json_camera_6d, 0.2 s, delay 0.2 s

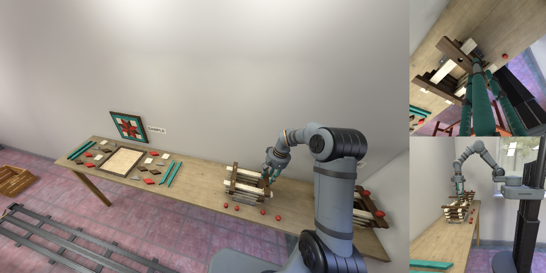R 361 236 781, 0 77 63, 96 17 -21, 40. Base. Camera 868, 0 -77 -64
{"arm": {"position": [0.361, 0.236, 0.781], "rotation": [0.270, -0.611, 0.744, 0.963, 0.170, -0.210], "gripper": 0.040}, "base": [0.000, 0.000, 0.000]}

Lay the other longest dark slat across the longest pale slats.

{"arm": {"position": [0.353, 0.247, 0.792], "rotation": [0.271, -0.611, 0.744, 0.963, 0.172, -0.209], "gripper": 0.031}, "base": [0.000, 0.000, 0.000]}
